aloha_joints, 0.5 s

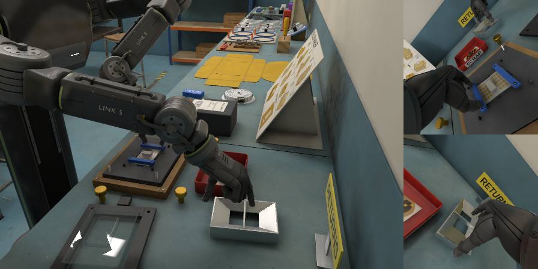R joints 83 16 -100 39 92 -40 5, 734 -141 60, 0 0 -100, 94 34 0, 55, tips 13 -7 104, 13 85 105, 6 37 62, -8 34 55, -18 33 50. L joints 104 5 -123 112 58 -76 130, 454 -17 59, 0 0 -100, -97 -24 0, 22, tips 13 -16 105, 13 -63 105, 5 -37 62, -8 -34 56, -18 -33 50. Torso joints 662. Base. Camera 929 -600 473, -43 77 -47, 87 49 -1
[1.815, 0.093, -2.151, 1.946, 1.020, -1.327, 2.264, 0.27, 0.013, -0.016, 0.105, 0.013, -0.063, 0.105, 0.005, -0.037, 0.062, -0.008, -0.034, 0.056, -0.018, -0.033, 0.050, 1.452, 0.287, -1.750, 0.687, 1.609, -0.700, 0.086, 0.69, 0.013, -0.007, 0.104, 0.013, 0.085, 0.105, 0.006, 0.037, 0.062, -0.008, 0.034, 0.055, -0.018, 0.033, 0.050, 0.662, 0.000, 0.000, 0.000]

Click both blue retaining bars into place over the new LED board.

[1.794, 0.085, -2.161, 1.931, 1.003, -1.323, 2.270, 0.27, 0.013, -0.015, 0.105, 0.012, -0.063, 0.105, 0.005, -0.037, 0.062, -0.009, -0.034, 0.055, -0.018, -0.033, 0.050, 1.449, 0.282, -1.747, 0.677, 1.613, -0.701, 0.077, 0.69, 0.013, -0.008, 0.104, 0.013, 0.086, 0.105, 0.006, 0.037, 0.062, -0.008, 0.033, 0.055, -0.018, 0.033, 0.049, 0.662, 0.000, 0.000, 0.000]
